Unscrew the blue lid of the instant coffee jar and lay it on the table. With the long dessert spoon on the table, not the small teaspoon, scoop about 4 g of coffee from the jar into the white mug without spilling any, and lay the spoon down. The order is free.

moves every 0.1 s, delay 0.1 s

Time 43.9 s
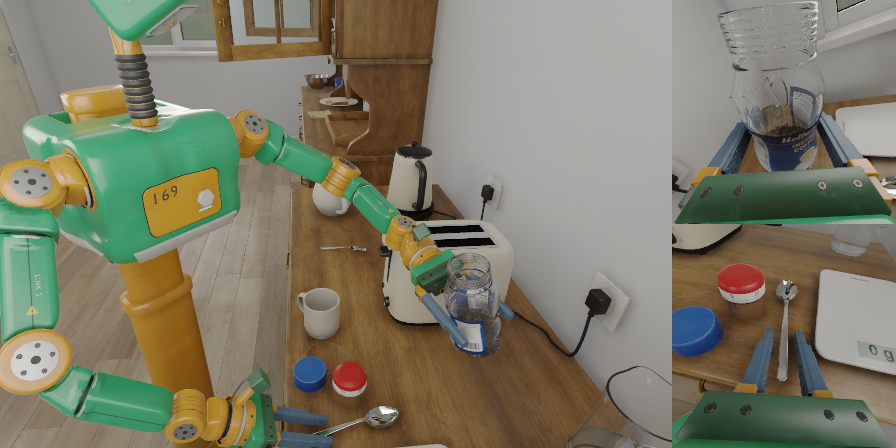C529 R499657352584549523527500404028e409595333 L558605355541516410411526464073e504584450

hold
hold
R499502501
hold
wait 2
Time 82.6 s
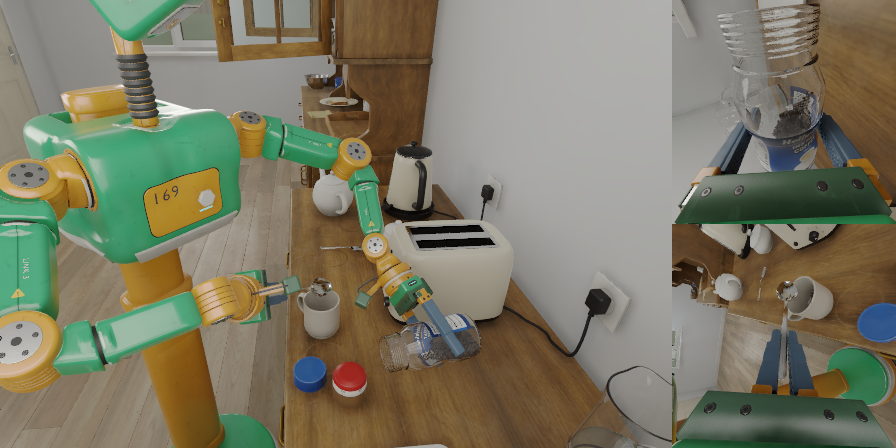C529 R476621398526558577521575437009e415583326 L550632365547547425484588546073e509573448

R497499497495494486500
R498499498497496491500
hold
hold
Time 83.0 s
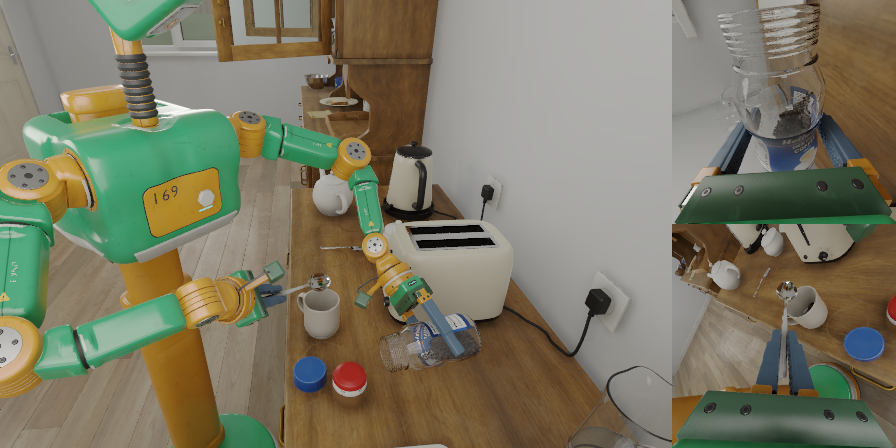C529 R475621397532557576542563435009e411583325 L550632365547547425484588546073e509573448

R500498495500501498500 L500499502498497502500
R502496488499502497500 L503499504496492504500
R506495477497503495500 L507500506492485508500
R511493468496505492500 L510501509489479512500
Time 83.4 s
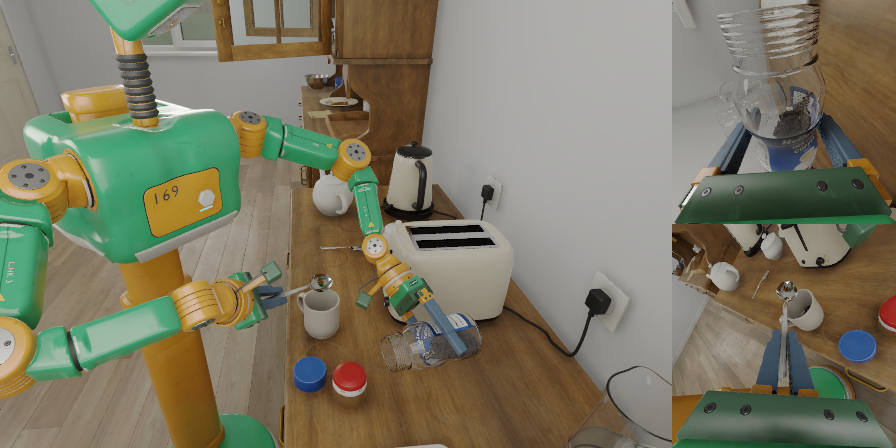C529 R476620394535556575544561434009e409583324 L551633365550547427479588542073e509573448

R515494462495507491500 L513501512485473514500
R517496458494508489500 L513501515480468515500
R518501457492509488500 L511501517476465515500
R518506458490511488500 L509501519472463514500
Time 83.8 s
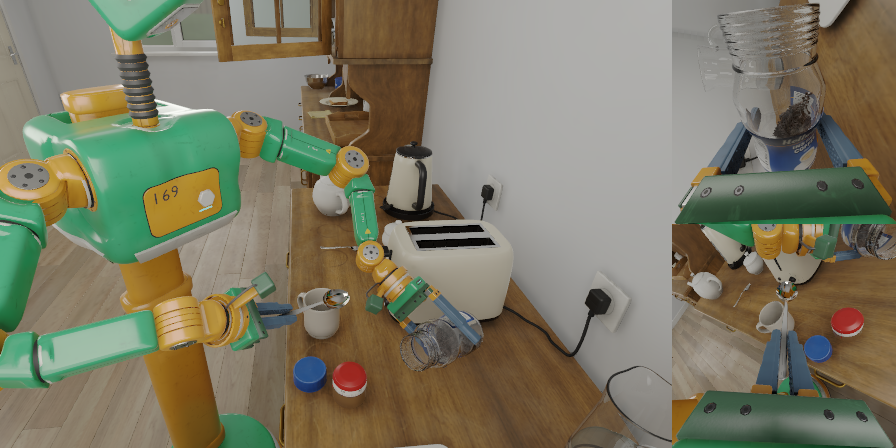C529 R482618380547556568545551427009e404581322 L557634369564545438452587513073e507577447

R517514462489512488500 L505501520468462511500
R517522466488512487500 L501501521465461508500
R515530472488513488500 L496500521463463505500
R513535478487513490500 L493500521464466501500
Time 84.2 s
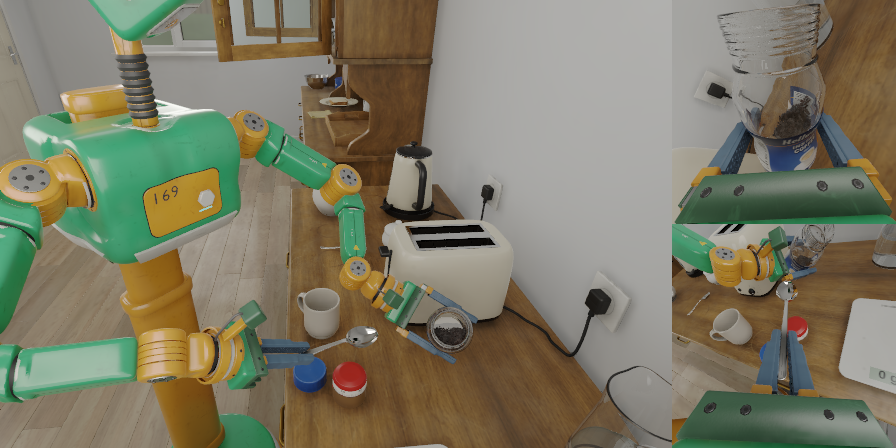C529 R492624360569554548539528413009e400583323 L561636378586538467450559437073e503587443

R510539486487512491500 L490499520466469498500
R508540492489510492500 L488500518468472496500
R505539496491508494500 L488504514475479496500
R502538498493507496500 L490509509483486496500
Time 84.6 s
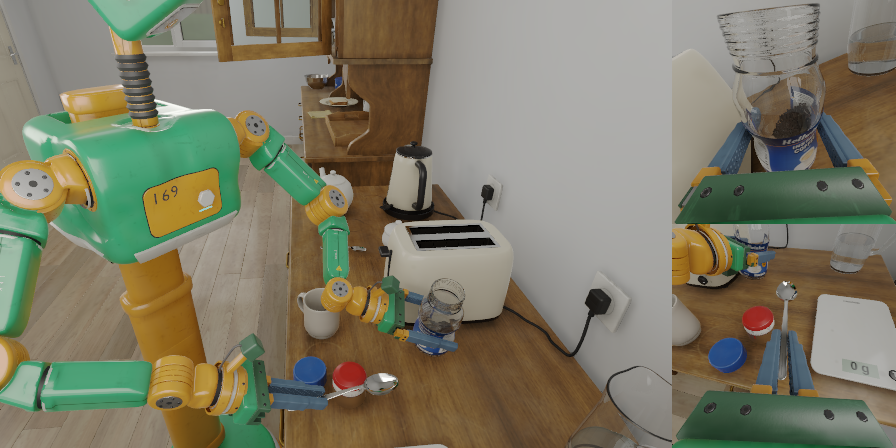C529 R497638354582550529528510404009e399593330 L559636386595530491485519403073e495596437

R500533500 L494512505490492497500
R499525502 L496513502496497499500
R499517501499501500500 L498511500
R499512501 L498507500500500500500
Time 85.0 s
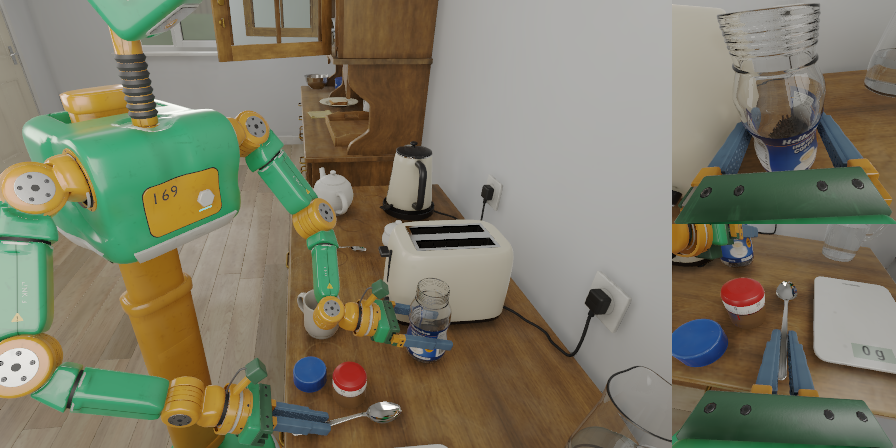C529 R499654353586547518520501402009e403599337 L556642390597526504506495400073e490600431

R498507501 L498504500
R498504501
L498500500
L499500499
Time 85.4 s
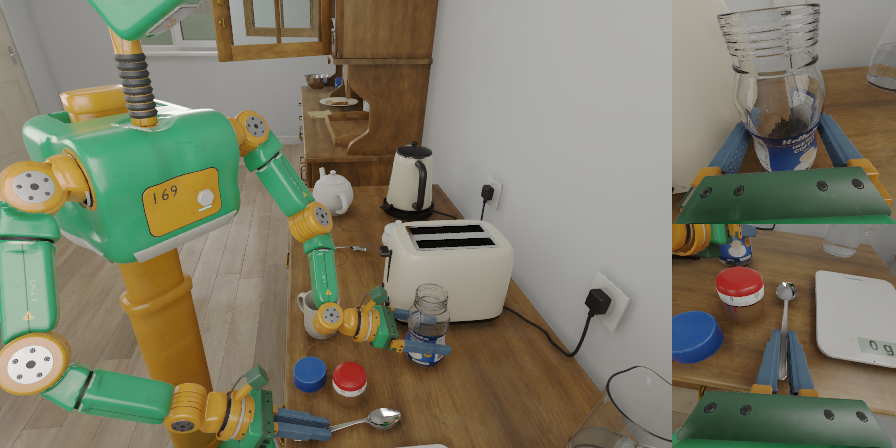C529 R499657353587546517520500402009e405600338 L556645390597526505506495400073e488600429

hold
hold
hold
hold
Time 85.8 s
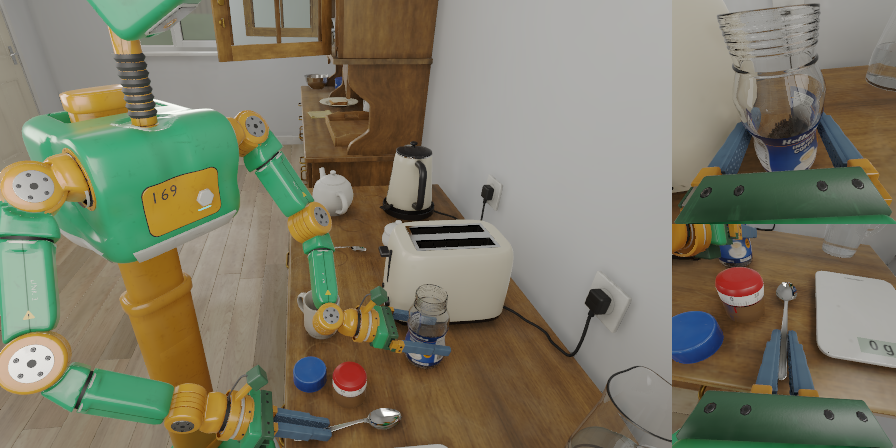C529 R499657353587546517520500402009e405600338 L556645390596526504506495400073e488601428

L500499500
L501499500
hold
hold
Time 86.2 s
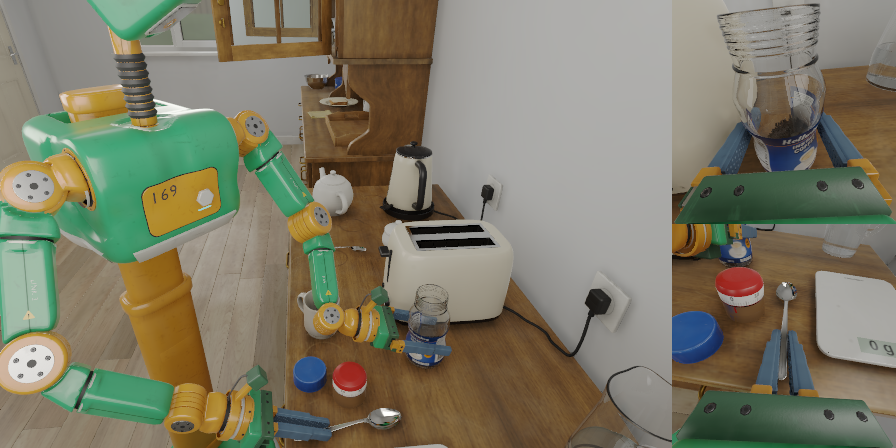C529 R499657353587546517520500402009e405600338 L556645390597526504506495400073e488600428

hold
R497504501500500501516 L499500500
R497503501 L499501500
R498502501 L499501500
R498501504 L499502500
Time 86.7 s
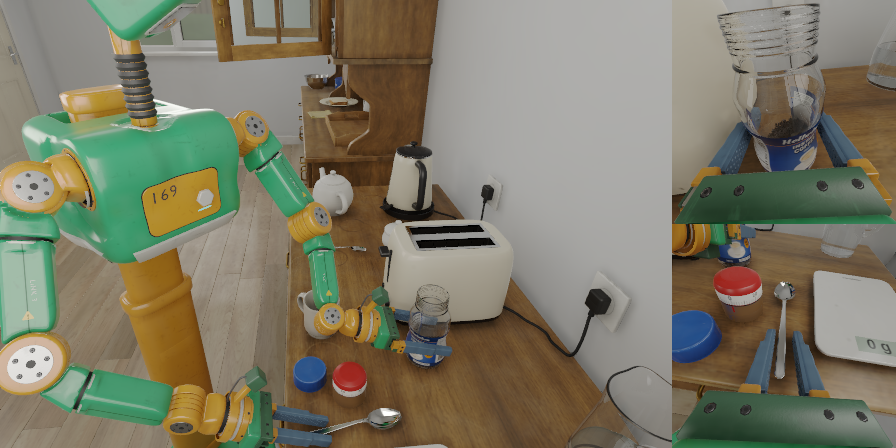C529 R499657352587545517519499402025e405600338 L556646390596526505506496400073e488600428

hold
hold
hold
R499501502500499501505 L498503500498500500510
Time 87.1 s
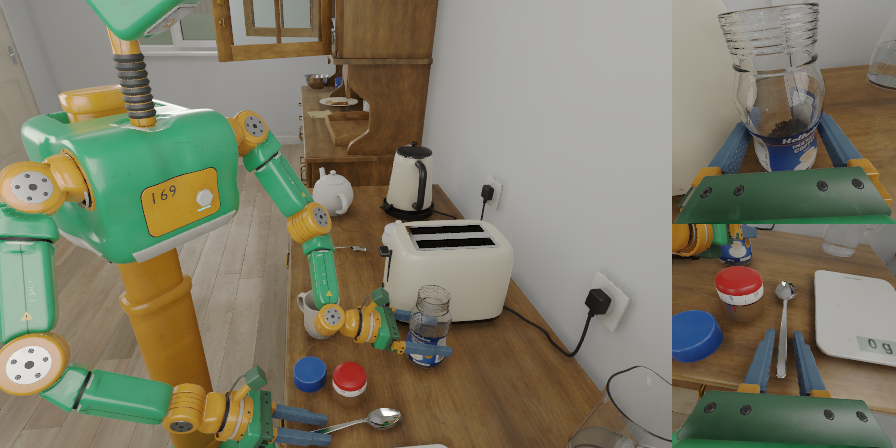C529 R499657353587546517519500402025e405600338 L557646390597526505506496400073e488600428

hold
L499500501
hold
L499500501500500500500
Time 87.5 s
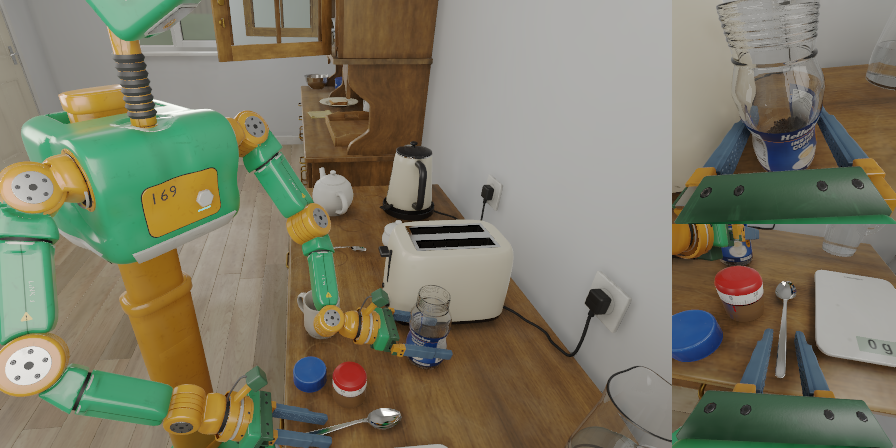C529 R499657353587546517520500402030e405600338 L556646390596526504506495400080e488601428

L500500501
R497499502 L497498501
R493496501 L492496500
R486490500 L485492500
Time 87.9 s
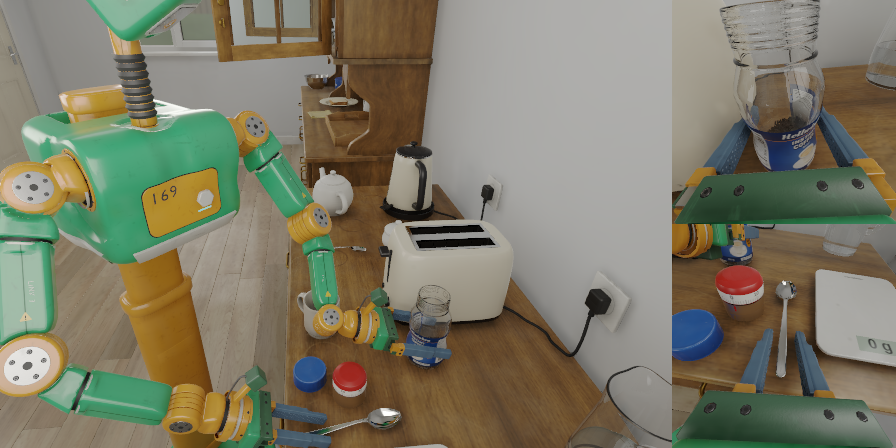C529 R498657353587547517520500402030e404600338 L555646390596526504506495400080e488601428

R480483497 L477487500
R476478497 L470483498500500500500
R475477498 L466480497500499502500
R477477499 L464478496499499504500e502499505
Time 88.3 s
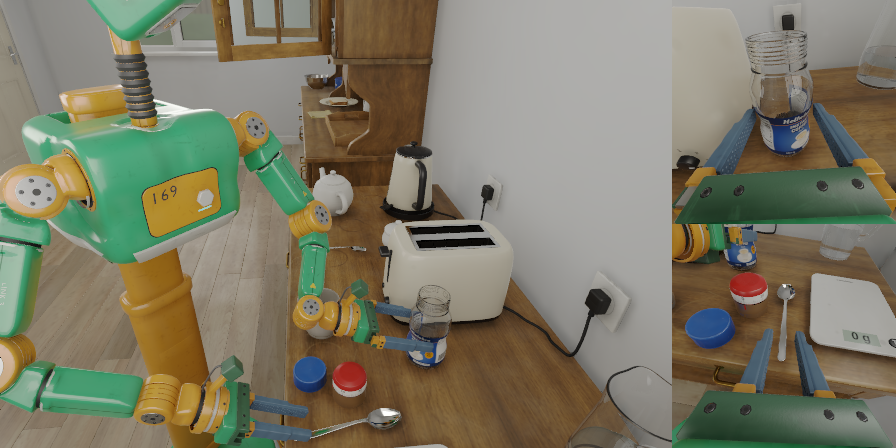C529 R489649351587547517520500402030e393599337 L545640389596527504505495400080e488602433

R480478500 L464477495499499506500
R484482501 L470480496500499506500
R489487502500499500500 L479486498500499505500e494504498
R494493502 L488492499e493505499
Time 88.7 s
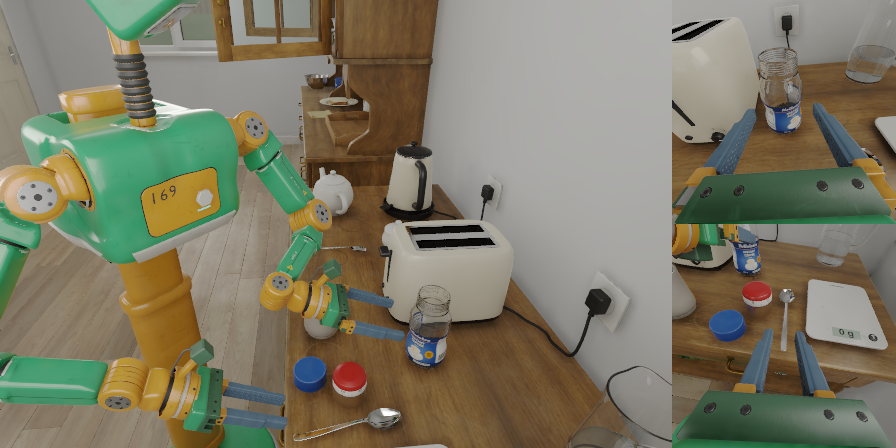C529 R481641351587547517520500402030e382596336 L530631388593536504506495400080e488601435

R498497502 L495497500
L499499501500500500500
hold
hold
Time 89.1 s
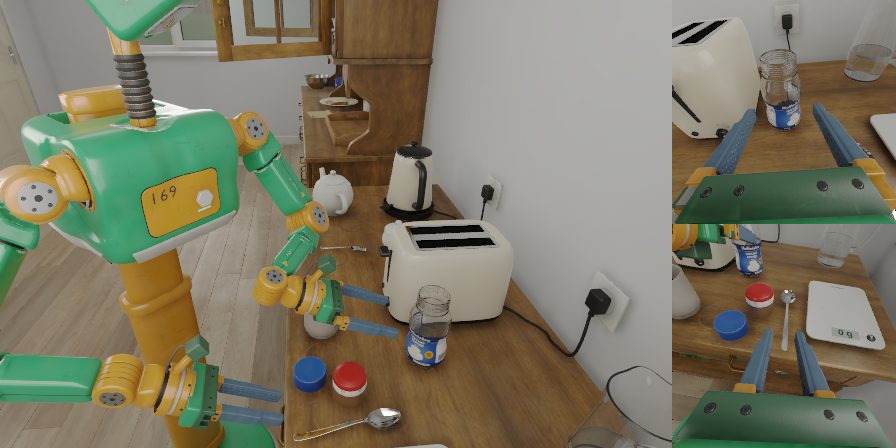C529 R480640351586547518520500402030e380595335 L528630388592538504506495400080e487603434

hold
hold
R500500501
hold
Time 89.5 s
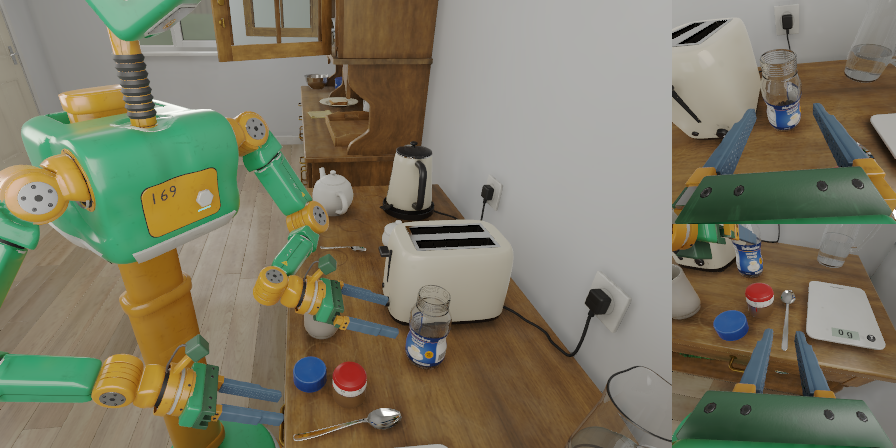C529 R480640351586547518520500402030e380595335 L528630388593538504506495400080e487603435

R500500501
hold
hold
hold
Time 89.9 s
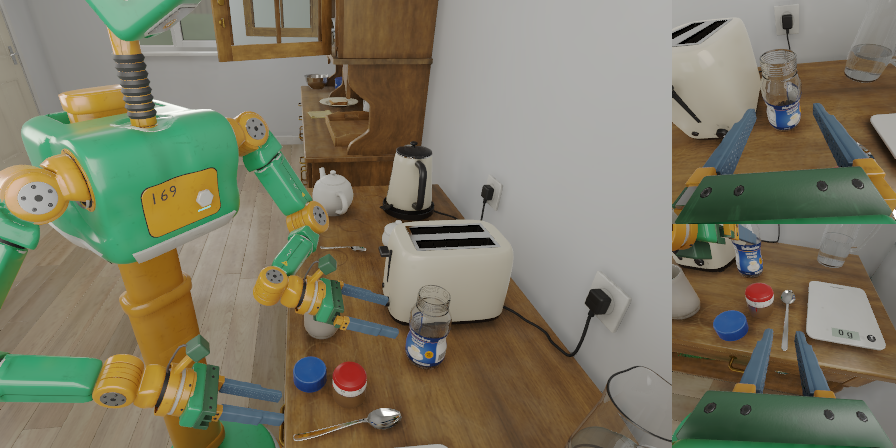C529 R481640351586547518520500402030e380595335 L528630388593538504506495400080e487603435

done
